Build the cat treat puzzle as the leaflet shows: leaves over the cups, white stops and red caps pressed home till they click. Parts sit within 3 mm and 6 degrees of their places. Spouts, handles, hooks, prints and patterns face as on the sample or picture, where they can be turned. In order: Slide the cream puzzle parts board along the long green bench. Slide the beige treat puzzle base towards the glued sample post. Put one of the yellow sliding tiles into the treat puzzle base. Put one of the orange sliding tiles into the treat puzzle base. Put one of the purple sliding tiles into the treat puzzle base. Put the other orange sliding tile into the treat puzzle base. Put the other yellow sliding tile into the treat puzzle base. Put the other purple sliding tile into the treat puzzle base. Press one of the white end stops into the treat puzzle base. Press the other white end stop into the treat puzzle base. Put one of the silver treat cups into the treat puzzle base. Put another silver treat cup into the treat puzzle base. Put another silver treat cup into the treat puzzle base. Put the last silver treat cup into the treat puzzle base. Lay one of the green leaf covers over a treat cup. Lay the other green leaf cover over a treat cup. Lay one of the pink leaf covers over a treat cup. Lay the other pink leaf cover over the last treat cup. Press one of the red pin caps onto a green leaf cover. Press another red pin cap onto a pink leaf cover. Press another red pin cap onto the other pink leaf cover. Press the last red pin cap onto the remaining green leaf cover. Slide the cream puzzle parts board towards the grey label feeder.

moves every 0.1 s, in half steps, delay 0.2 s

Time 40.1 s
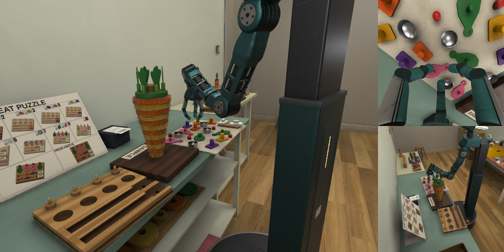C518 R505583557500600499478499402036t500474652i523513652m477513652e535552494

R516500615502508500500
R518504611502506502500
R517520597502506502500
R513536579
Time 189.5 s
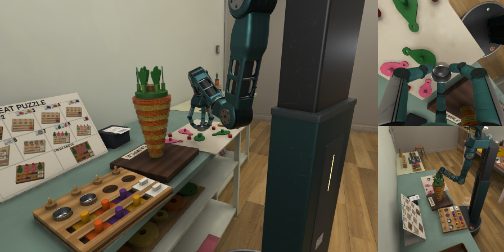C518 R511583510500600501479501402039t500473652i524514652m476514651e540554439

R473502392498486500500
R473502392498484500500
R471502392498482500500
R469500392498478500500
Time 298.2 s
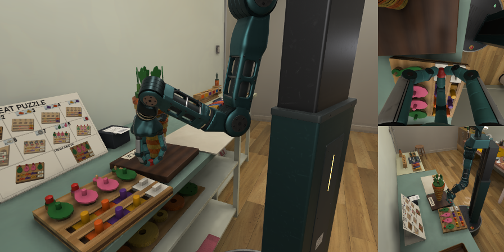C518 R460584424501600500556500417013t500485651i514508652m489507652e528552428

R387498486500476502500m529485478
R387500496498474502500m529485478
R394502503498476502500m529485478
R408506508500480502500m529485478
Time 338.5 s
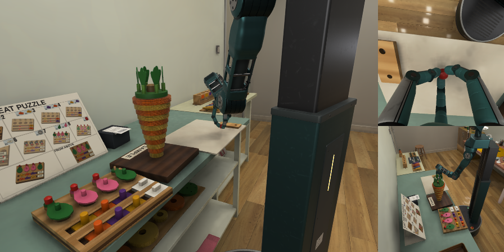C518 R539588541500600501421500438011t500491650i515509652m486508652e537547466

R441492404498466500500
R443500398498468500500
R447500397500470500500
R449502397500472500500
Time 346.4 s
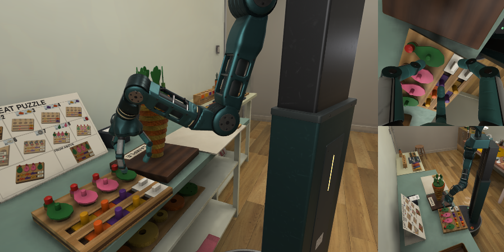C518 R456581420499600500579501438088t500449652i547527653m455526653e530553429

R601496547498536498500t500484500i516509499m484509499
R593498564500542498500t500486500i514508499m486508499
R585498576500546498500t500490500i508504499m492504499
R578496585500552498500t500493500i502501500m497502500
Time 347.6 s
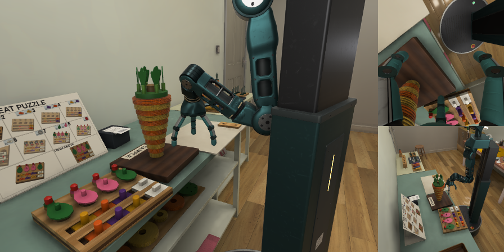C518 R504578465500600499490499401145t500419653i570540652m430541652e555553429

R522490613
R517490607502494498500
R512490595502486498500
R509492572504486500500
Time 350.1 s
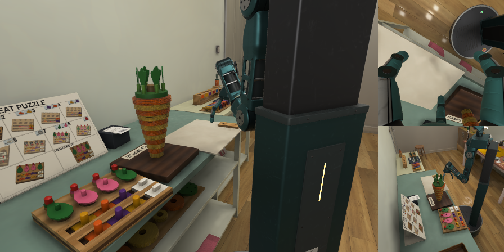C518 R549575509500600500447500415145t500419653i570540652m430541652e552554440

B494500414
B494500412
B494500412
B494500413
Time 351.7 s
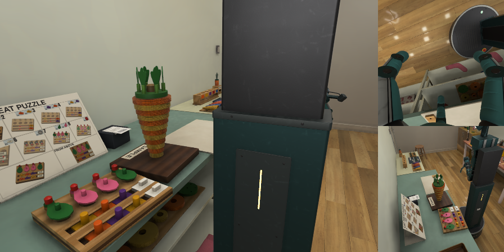C518 R623575477500600500401500483145t500419653i570540652m430541652e572554430

B499500486
B500500494
B503500499
R500500502 B509500501
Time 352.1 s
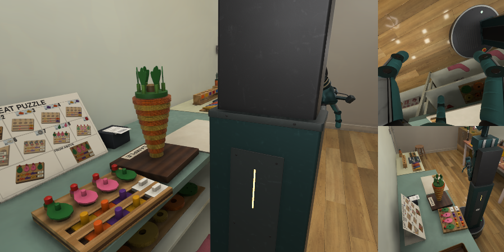C518 R625575473500600500401500488145t500419653i570540652m430541652e573554428

B518500501
B527500502
B534500503
B541500503
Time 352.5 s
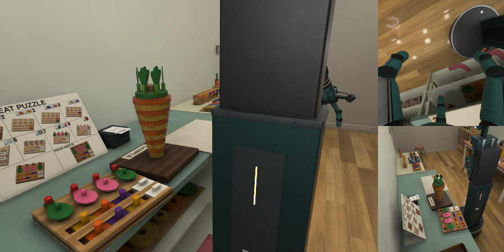C518 R629575478500600500401500488145t500419653i570540652m430541652e577554434

B548500503
B554500502
B559500502
B564500501
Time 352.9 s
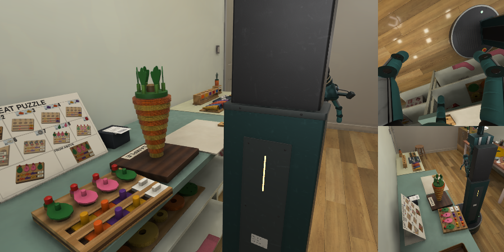C518 R639575495500600500401500488145t500419653i570540652m430541652e587554450

B568500501
B571500501
B573500501
B575500501
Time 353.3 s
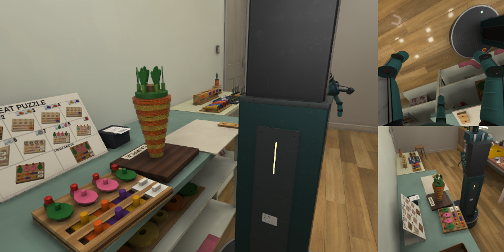C518 R654575518500600500401500488145t500419653i570540652m430541652e602554473

B575500501
B575500501
B574500501
B571500501
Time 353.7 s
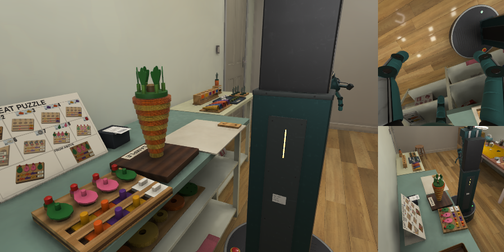C518 R671575545500600500401500487145t500419653i570540652m430541652e619554499

B567500501
B564500500
B560500500
B555500500
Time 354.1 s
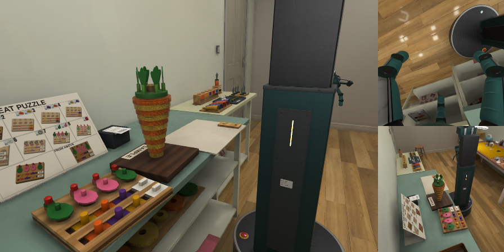C518 R687575569500600500401500487145t500419653i570540652m430541652e635554523

B548500501
B541500501
B534500501
B527500500
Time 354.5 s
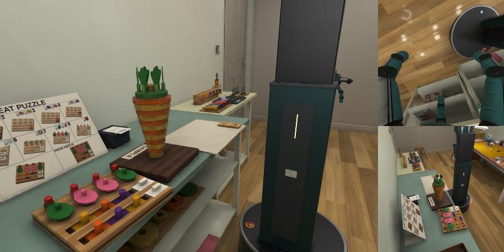C518 R698575587500600500401500487145t500419653i570540652m430541652e646554541

B519500500
B511500500
B504500501
B502500505
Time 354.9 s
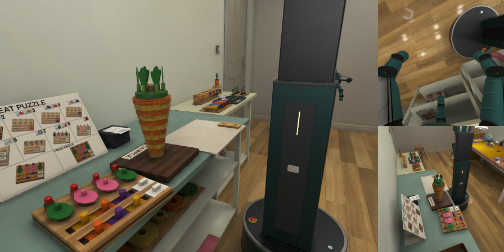C518 R703575594500600500401500487145t500419653i570540652m430541652e651554548

B503500514
B505500525
R500502504 B506500535
B508501544
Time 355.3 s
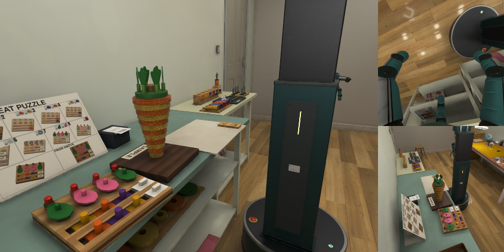C518 R700575597500600500401500483145t500419653i570540652m430541652e651554550

B510501552
B511501560
B512501567
B513501572
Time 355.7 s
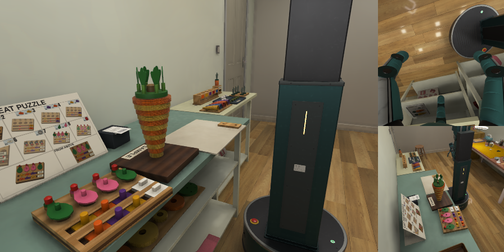C518 R691575609500600500405500469145t500419653i570540652m430541652e649554555

R498500502 B515501577
B515501581
B515501584
B515501585
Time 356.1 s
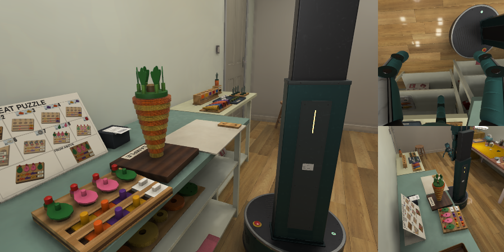C518 R674575625500600500414500449145t500419653i570540652m430541652e645554562

B516502586
B516502585
B515501582
B515501579
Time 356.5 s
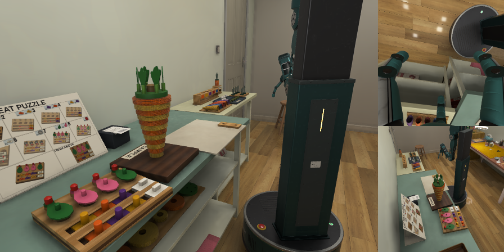C518 R652575637500600500429500429145t500419653i570540652m430541652e639554569

B514501576
B513501571
B512501564
B511501557
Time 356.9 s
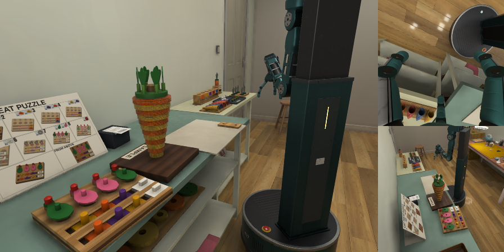C518 R630575643500600500446500416145t500419653i570540652m430541652e632554574

R502500500 B509501548
B507501541
B505501531
B504501522
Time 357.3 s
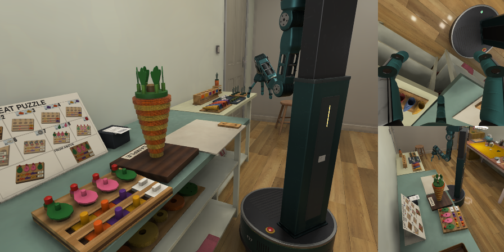C518 R615575644500600500459500409145t500419653i570540652m430541652e627554576

B502501512
R502500500
hold
hold
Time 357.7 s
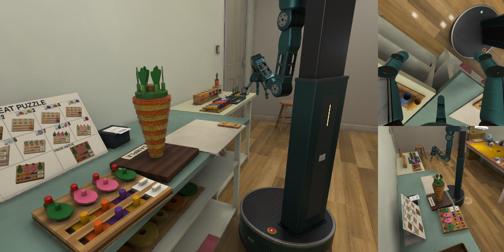C518 R610575644500600500463500407145t500419653i570540652m430541652e625554577

hold
hold
R491502493500496500500 B500500500
R483502481500492502500
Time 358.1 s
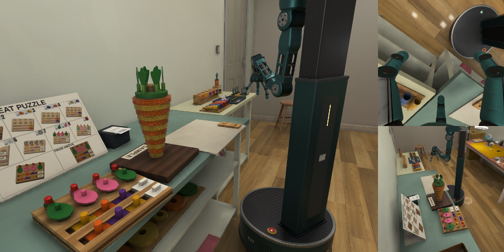C518 R611575644500600500463500407145t500419653i570540652m430541652e625554577

R467504462500484502500
R454506445498476504500
R439508428498468504500
R430510420498464506500
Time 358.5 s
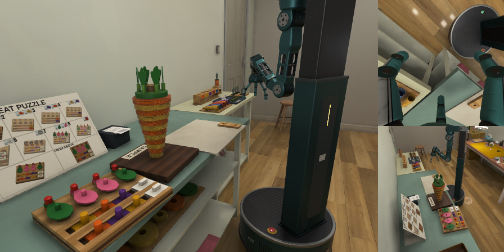C518 R604576637499600500474500404145t500419653i570540652m430541652e628554571

R428510417496464506500
R428510417496464506500
R426510417496462506500
R426512415494462506500
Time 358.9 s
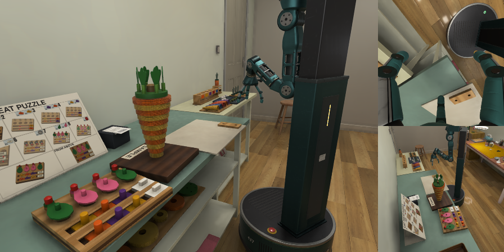C518 R590578620496600498499498400145t500419653i570540652m430541652e634554565

R426510417494462506500
R426510417494462506500
R424512417494464506500
R426514419492464505500
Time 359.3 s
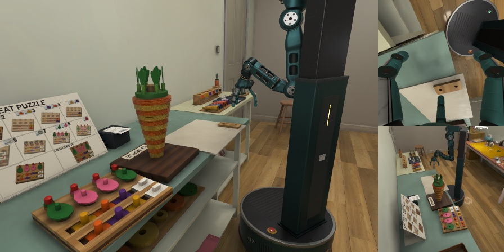C518 R575580602494600494526496404145t500419653i570540652m430541652e637553567

R433520426494468504500
R444526438494472504500
R463528460496482502500
R483526481
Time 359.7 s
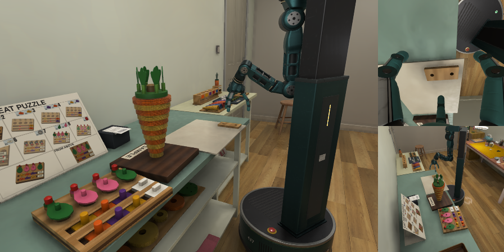C518 R561584587493599489548494412145t500419653i570540652m430541652e633554570

R495516492498498502500
R500506498
hold
R500500502500500500500
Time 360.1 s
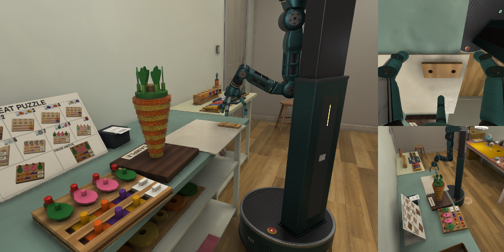C518 R559588584493599488551493414145t500419653i570540652m430541652e633554570

hold
R500510500e498510500
R500526500e498528500
R500542500e498542500
R500548500e500546500
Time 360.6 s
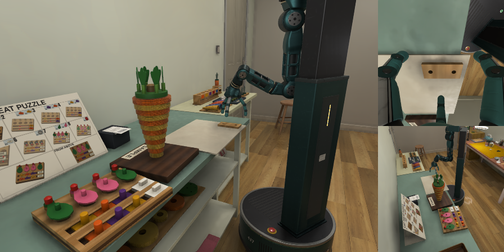C518 R559590584493599488551493414145t500419653i570540652m430541652e633556570

R500546500e500544500
R500536500e498540500
R500518500e496524500
hold
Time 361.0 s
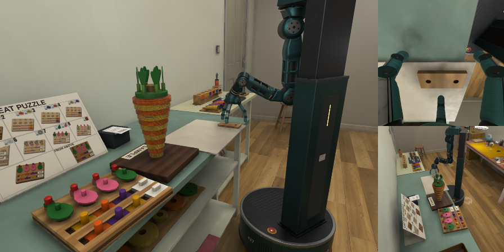C518 R559600584493599488551493414145t500419653i570540652m430541652e633565570

hold
hold
hold
R494504500
R486506503
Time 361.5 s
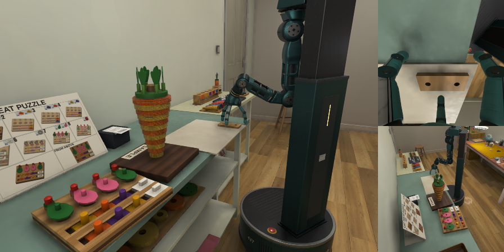C518 R559600584493599488551493414145t500419653i570540652m430541652e633566570

R478510503
R474512504
R480514501
R490514501
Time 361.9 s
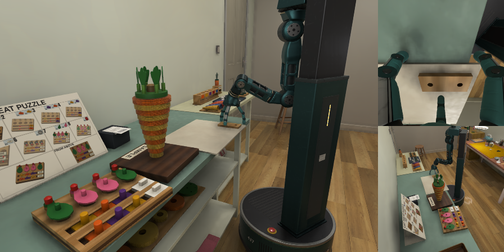C518 R556602585493599488551493414145t500419653i570540652m430541652e630566571

R498514500500498498500
Ri498499501
hold
Ri498499502
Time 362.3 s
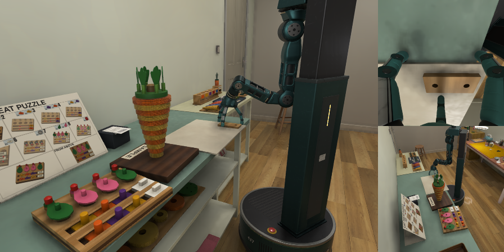C518 R554603585493599489551494414146t500419652i571541651m430541652e628566571

Rt500503500i495497501m503498500
Rt500508500i490494501m508496500
Rt500512500i488493501m510494500
Rt500513501i486492502m510494500
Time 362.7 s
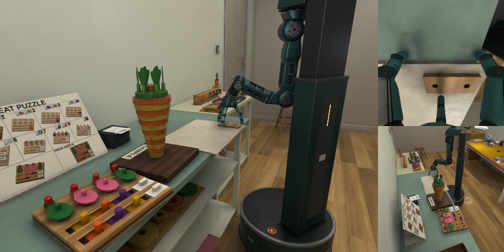C518 R554603585494599490551494414145t500419652i572541651m432539653e628566571

Rt500512501i486492502m510494500
Rt500510501i486492502m499500500
Rt500509501i486492502
Rt500509501i486492502
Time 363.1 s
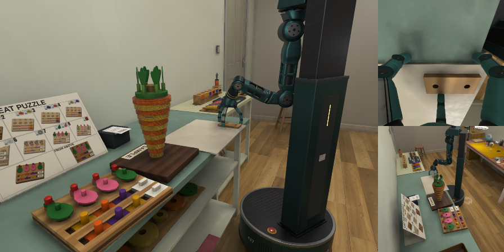C518 R554603585494599490552495415127t500427651i565538651m442534652e628566571

Rt500510501i486492502
Rt500510501i486492502
Rt500510501i487492501
Rt500509501i487493501
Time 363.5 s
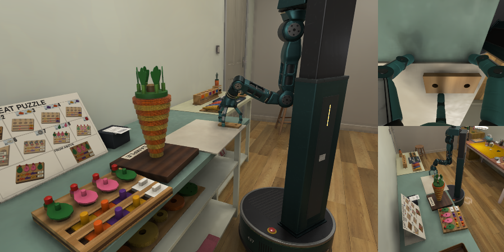C518 R554603585494599490552494415121t500433652i559534651m439535652e628566571

Rt500508501i487493501
Rt500508500i488493501
Rt500509500
Rt500509500
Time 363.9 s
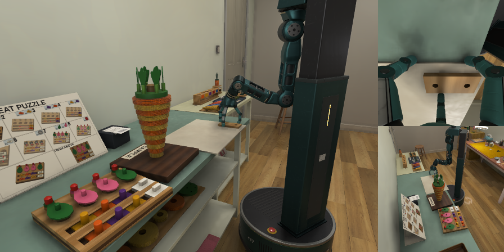C518 R554603586494599490552494415113t500437652i553531652m439535652e628566571

Rt500508501
Rt500508501i494497501
R500512496496500502500
Rt500508500i495497501
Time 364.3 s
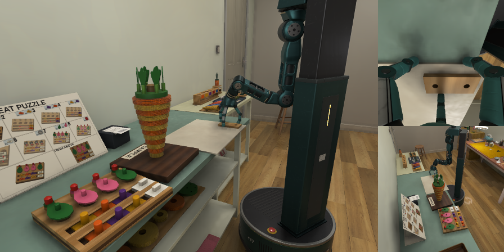C518 R554603586494599490552494415107t500442653i550529652m438536652e628566571

hold
R500512494t500507500
hold
Rt500506500
Rt500495500i498499501m502499501
Rt500504500i487492500m514492502
Rt500513499i476486497m526485501
Rt500521497i468482493m534480498
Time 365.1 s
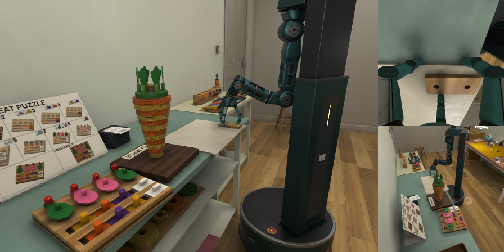C518 R554603585494599489552494415106t500445652i549528652m438536652e628566571

R500512498i473485494m533481499
R492510503t500519497i475485494m535480498
R483510511
R467510522t500513498
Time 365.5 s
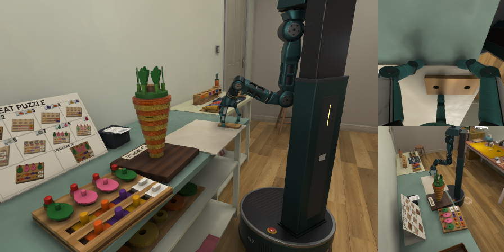C518 R554603585494599489552494415092t500454651i538522651m438536652e628566571

R456510531498498500500
R443510542t500509499i481489495m536479499
R433510549498498500500t500508499i483490496m535480500
R429510553498498500500t500505499i485491496m533481500
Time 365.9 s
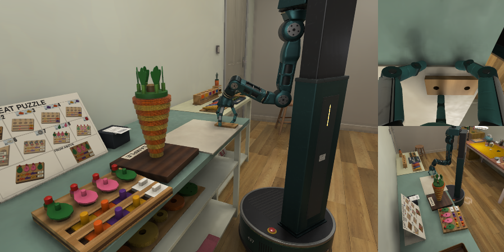C518 R547603590494599488553493416088t500458651i535520651m436537652e619566572

R429510551498498500500t500504500i487493497m531482501
R429510553500498500500t500503500i488493497m530483501
R429510553500498500500t500502500i489494498m529483501
R429510553498498500500
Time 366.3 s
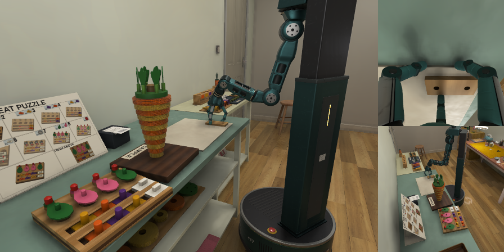C518 R533603600494599488556493417088t500458651i535520651m436537652e605563577

R429510553m529484501
R429510553500500500500
R429510551500498500500
R429510551
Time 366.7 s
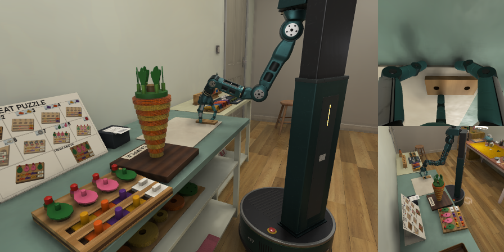C518 R519603611494599488557493418088t500458651i535520651m436537652e591557584

R431510551498498500500
R431510553
R431510551500498500500t500502500i490494498
R437512546
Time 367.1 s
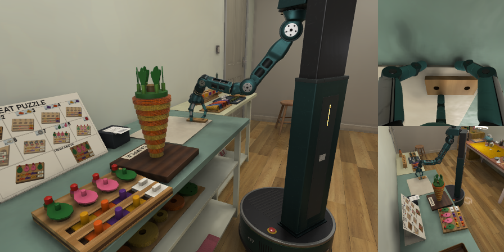C518 R504603621495599487560493420088t500458651i535520651m436537652e577547591

R447512540500500500500
R462512529
R475512520500500500500
R489510511
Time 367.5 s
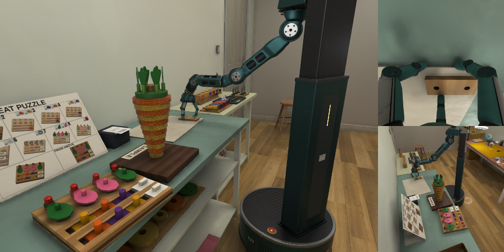C518 R492603629495599487561493421088t500458651i535520651m436537652e564531598

hold
Rt500499501i494497499m524486502
Rt500494501i500500501m517490502
Rt500491501i504502501m513492502
Rt500485502i510506502m509495502
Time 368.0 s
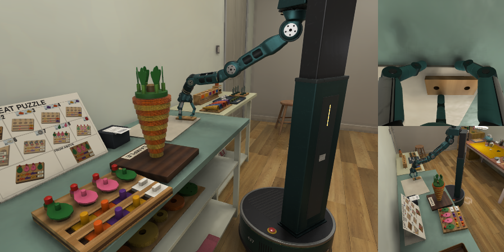C518 R490603631495599487562493422088t500457651i535520651m436537652e562528599

R502510502t500476502i523513503m500500502
R504508502t500471501i527515502m494503501
R506506502t500479499i531518499m493504500
R508500501t500487498i530518495
